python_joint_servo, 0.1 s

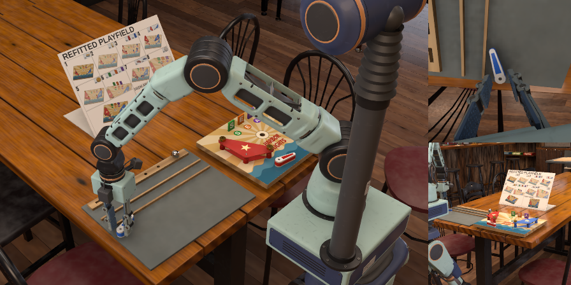R joints -39 50 -5 91 6 39 -79, 479 311 43, 0 0 -100, -94 -33 0, 36. Torso joints 365. Base. Camera -446 907 1154, 55 -57 -61, -72 -69 0
arm.servo_j([-0.674, 0.878, -0.093, 1.583, 0.104, 0.685, -1.373])
arm.gripper.move(0.036)
torso.move(0.365)
base.move(0.000, 0.000, 0.000)

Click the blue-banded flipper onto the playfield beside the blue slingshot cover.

arm.servo_j([-0.674, 0.876, -0.093, 1.584, 0.104, 0.685, -1.373])
arm.gripper.move(0.000)
